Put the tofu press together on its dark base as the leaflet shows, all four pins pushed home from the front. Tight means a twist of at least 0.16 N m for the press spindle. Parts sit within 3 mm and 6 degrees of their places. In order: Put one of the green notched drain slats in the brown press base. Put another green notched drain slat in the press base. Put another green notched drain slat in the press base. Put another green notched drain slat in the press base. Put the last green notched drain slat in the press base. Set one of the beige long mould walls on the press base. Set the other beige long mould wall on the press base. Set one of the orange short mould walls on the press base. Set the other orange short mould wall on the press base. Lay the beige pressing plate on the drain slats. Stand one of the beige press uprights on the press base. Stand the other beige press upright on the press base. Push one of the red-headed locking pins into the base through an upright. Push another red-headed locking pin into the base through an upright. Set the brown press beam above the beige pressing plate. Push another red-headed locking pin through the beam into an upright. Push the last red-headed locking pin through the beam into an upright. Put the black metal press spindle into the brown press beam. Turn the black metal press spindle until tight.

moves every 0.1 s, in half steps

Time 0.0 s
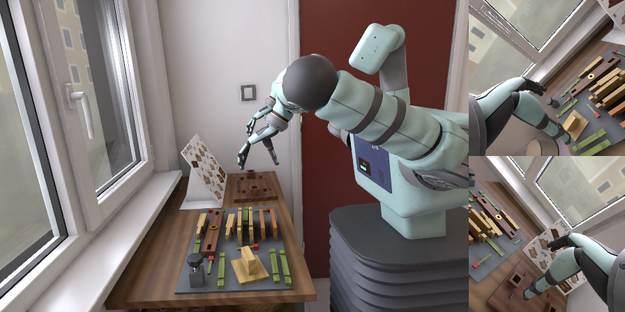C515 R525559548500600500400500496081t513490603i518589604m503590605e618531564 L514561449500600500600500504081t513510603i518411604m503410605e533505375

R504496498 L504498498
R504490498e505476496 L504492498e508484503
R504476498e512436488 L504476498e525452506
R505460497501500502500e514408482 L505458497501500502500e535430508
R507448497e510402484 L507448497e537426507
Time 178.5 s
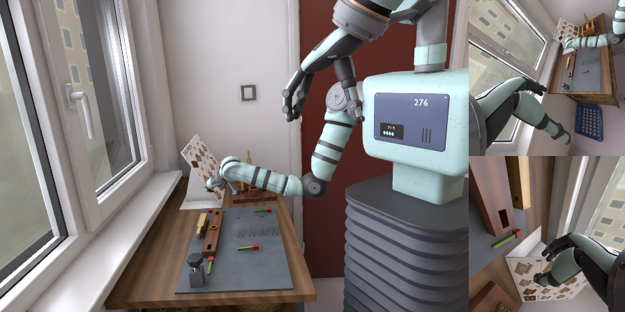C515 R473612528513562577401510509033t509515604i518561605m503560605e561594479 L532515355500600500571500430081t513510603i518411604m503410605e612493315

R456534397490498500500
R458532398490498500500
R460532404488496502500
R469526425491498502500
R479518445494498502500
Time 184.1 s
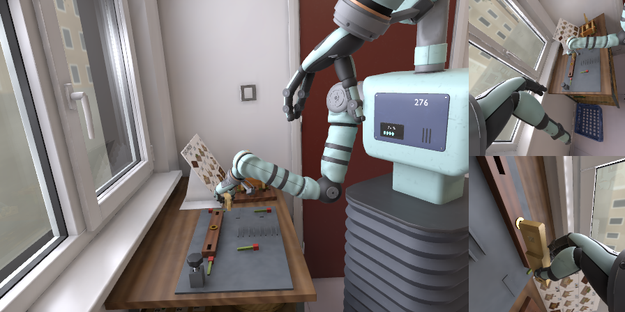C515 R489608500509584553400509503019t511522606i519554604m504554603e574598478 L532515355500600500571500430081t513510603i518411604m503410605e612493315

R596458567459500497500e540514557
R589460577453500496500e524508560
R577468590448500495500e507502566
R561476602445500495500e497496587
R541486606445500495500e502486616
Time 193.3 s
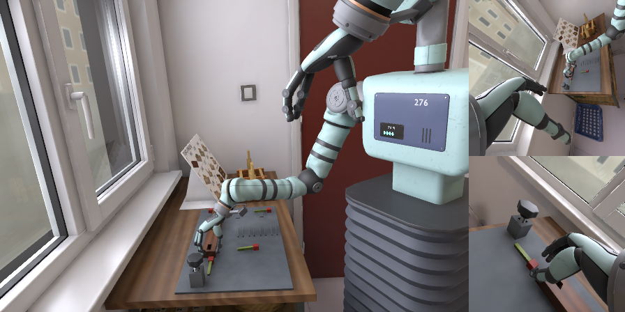C515 R472628446499598478404493474028t520517605i517560606m503556604e562594492 L532515355500600500571500430081t513510603i518411604m503410605e612493315

Rt504500500m501491497
Rm501491496
Rm500491496
Rm500492495
Rm500492495
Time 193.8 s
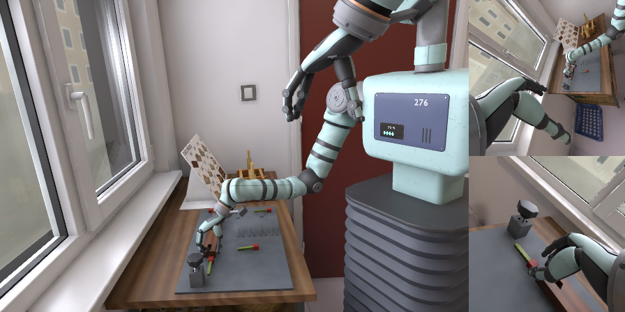C515 R472628446499598478404493474022t522517605i517560606m504543598e562594492 L532515355500600500571500430081t513510603i518411604m503410605e612493315

Rm500492495
Rm500493494
Rm501493494
Rm501493494
R501500502m500496496
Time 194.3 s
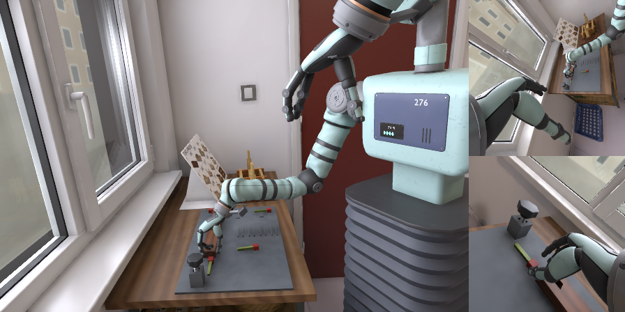C515 R472628446499598478404493474016t522517605i517560606m505532589e562594492 L532515355500600500571500430081t513510603i518411604m503410605e612493315

R500512500m500496496
R500524500498500501500m500496496
R500524500m500496496
R500518500m500496495
R501510502m500497495
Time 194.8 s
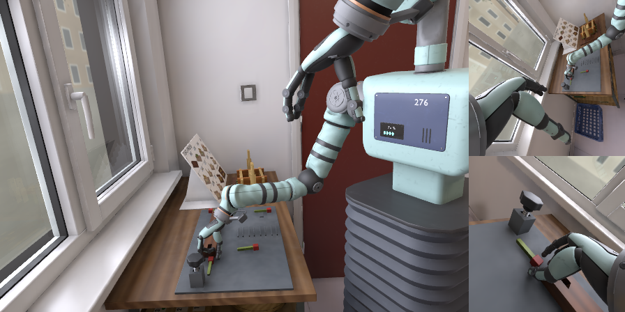C515 R471633446498597477404492474013t522517605i517560606m505525581e562594492 L532515355500600500571500430081t513510603i518411604m503410605e612493315

hold
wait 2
Rm500501502
R503498500t501501500
R503494500t501501499m500500501
Rt501501500
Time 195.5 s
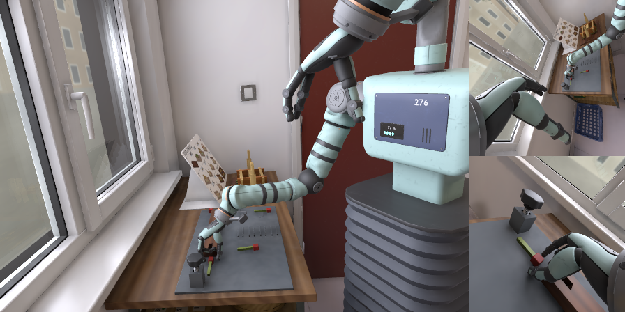C515 R472634446499597478404493474012t523518605i517560606m505524579e562595492 L532515355500600500571500430081t513510603i518411604m503410605e612493315

R500494500m500499499
Rt500499500
Rm500500499
hold
Rt499506500i501497500
Rt498508500i501493499
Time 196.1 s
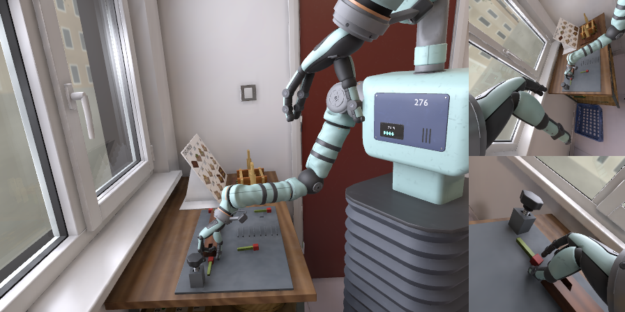C515 R472633446499597477404493474009t523520604i518558606m505524578e562594492 L532515355500600500571500430081t513510603i518411604m503410605e612493315

Rt498509499
Rt499510498i500493498
Rt500509498i500493498
Rt501508499i500494498
Rt502508498i500494498
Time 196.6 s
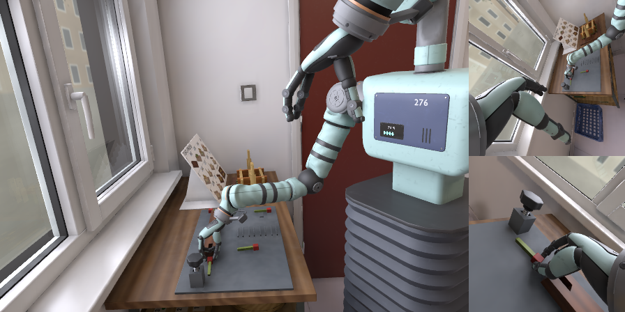C515 R472633446499597477404493474000t522528604i519553604m505524578e562594492 L532515355500600500571500430081t513510603i518411604m503410605e612493315

Rt502510498
hold
Rt501510497i500493498
Rt501509497
hold
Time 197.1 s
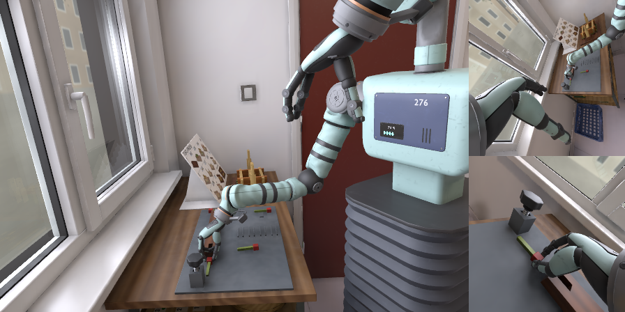C515 R472633446499597477404493474000t524530604i520554605m505524578e562594492 L532515355500600500571500430081t513510603i518411604m503410605e612493315

hold
R504478502
R505456506500502500500
R511436520
R518422539500502500500
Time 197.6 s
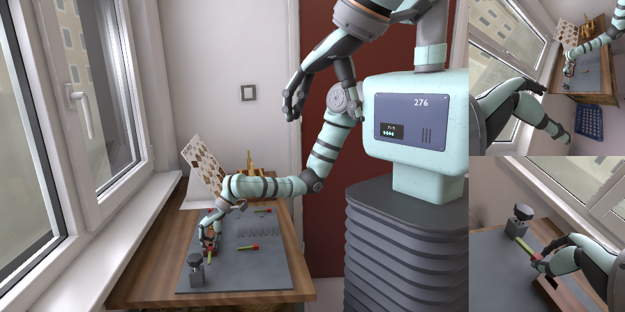C515 R473623449498597477403493475000t525530604i520554605m505524578e563595493 L532515355500600500571500430081t513510603i518411604m503410605e612493315

R531422565499504498500
R541428587499506498500
R546436599500506500500
R547442604500508500500
R548444605499510498500
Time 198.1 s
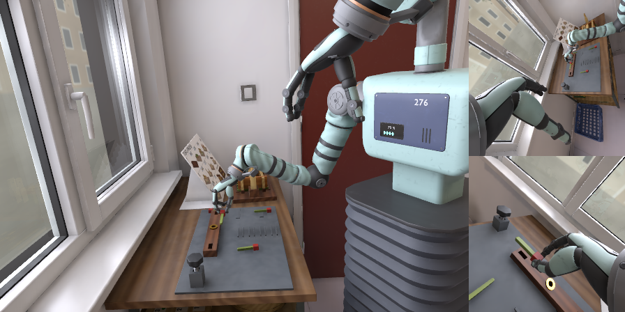C515 R485605474497597477402492482000t525530604i520554605m505524578e571596506 L532515355500600500571500430081t513510603i518411604m503410605e612493315

R549446604499510498500
R549446604500512500500
R549448604500514500500
R549450607499516498500e540482557
R549454607499518498500
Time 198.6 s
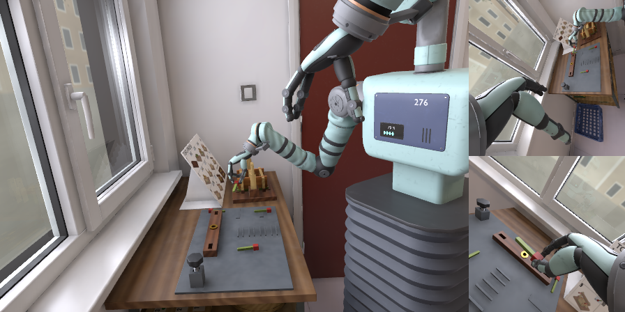C515 R498591503494597476400492495000t525530604i520554605m505524578e583592523 L532515355500600500571500430081t513510603i518411604m503410605e612493315

R550460608500518500500
R552464610500520500500e556474548
R553470611500522500500e557478536
R554476610500522500500e558480528
R556484612499524498500e556482519
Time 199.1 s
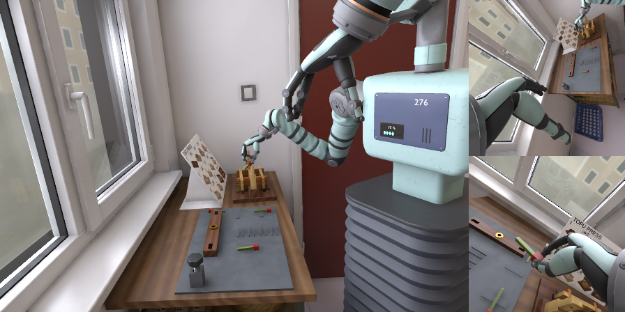C515 R512583533489597478401492515000t525530604i520554605m505524578e598585535 L532515355500600500571500430081t513510603i518411604m503410605e612493315

R554492613497526500500
R554498613498528501500
R554504613500528500500e540494499
R554512613500530500500e529500492
R553518611500532500500e524502491
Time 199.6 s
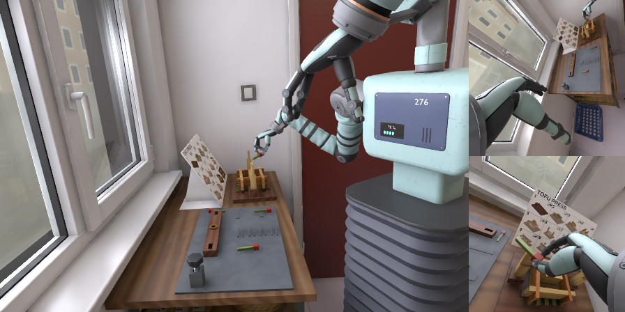C515 R527585564482596479409492540000t525530604i520554605m505524578e610582536 L532515355500600500571500430081t513510603i518411604m503410605e612493315

R553522609500534500500e517504492
R554528610501536502500
R554530610500536503500
R553530609498538501500
R553532609500540500500e488502502
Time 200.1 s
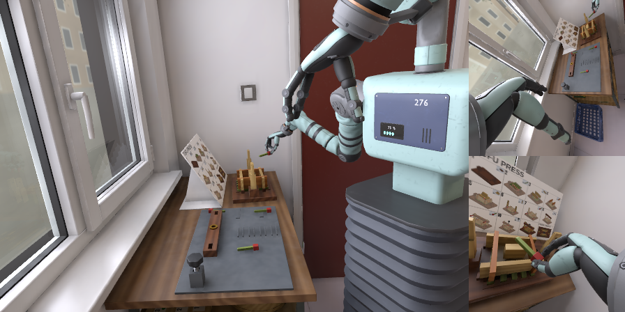C515 R541593595475596485428492569000t525530604i520554605m505524578e613582535 L532515355500600500571500430081t513510603i518411604m503410605e612494315

R549536607501540502500
R533554596501542502500
R515576583501544502500
R492594557503544500500
R475600533503542500500
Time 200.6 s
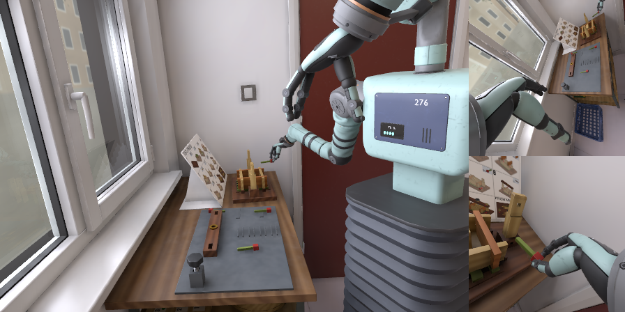C515 R545613617469595495460491591000t525530604i520554605m505524578e604585535 L532515355500600500571500430081t513510603i518411604m503410605e612494315

R468584515503526500500
R473562504502510499500
R480544501
R487528500
R494512499
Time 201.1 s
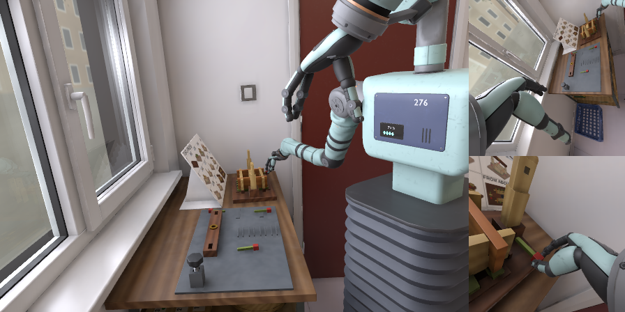C515 R539627619469595498467491594000t525530604i520554605m505524578e595587533 L532515355500600500571500430081t513510603i518411604m503410605e612494315

hold
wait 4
R503496498
hold
hold
hold
